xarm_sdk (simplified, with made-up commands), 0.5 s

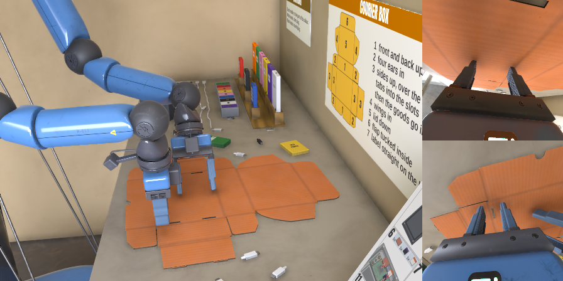R 473 -206 33, -2 13 -99, -20 97 13, 35. L 531 -77 20, 12 -53 -84, 98 21 0, 69. Base. Camera 681 -1030 557, -10 91 -40, 99 8 -6
right.set_servo_cartesian([472.8, -206.4, 32.8, 172.5, 0.2, -168.3])
right.set_gripper_position(315)
left.set_servo_cartesian([530.5, -76.8, 20.2, 179.8, 32.7, 102.1])
left.set_gripper_position(623)
base.move(0.0, 0.0, 0.0)

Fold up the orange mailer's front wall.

right.set_servo_cartesian([464.5, -198.1, 30.7, 170.3, 0.5, -168.2])
left.set_servo_cartesian([525.4, -78.5, 5.3, 180.0, 32.0, 102.1])
left.set_gripper_position(633)
base.move(0.1, 0.0, 0.0)
